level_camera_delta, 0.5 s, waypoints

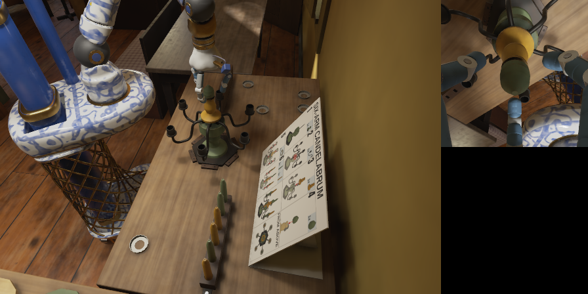R -64 522 734, 0 100 0, -99 0 -17, 68, tips 0 -42 146, 36 21 146, -36 21 147. Base. Camera 1551, -4 72 69, 100 5 0

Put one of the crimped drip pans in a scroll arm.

R532468511499487500501t500500500i500500500m500500500
